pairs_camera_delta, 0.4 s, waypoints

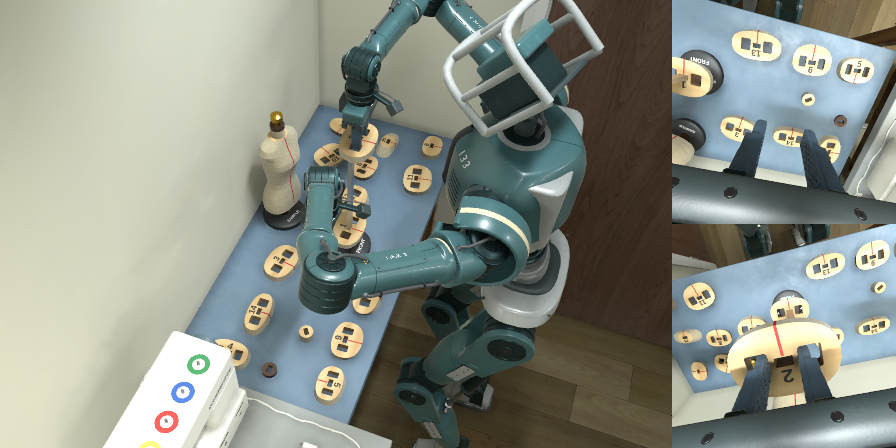R 53 -192 1670, 0 63 78, -35 73 -59, 29. L -27 48 1613, 0 63 78, -36 73 -58, 38. Base. Camera 1567, 0 -63 -78

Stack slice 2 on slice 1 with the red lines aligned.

R: position x=-17 y=+18 z=+9 rotation rx=-0.1 ry=-0.3 rz=+0.2 grip=-29 | L: position x=+0 y=+0 z=+0 | base forward=+0 left=+0 turn_left=+0.0
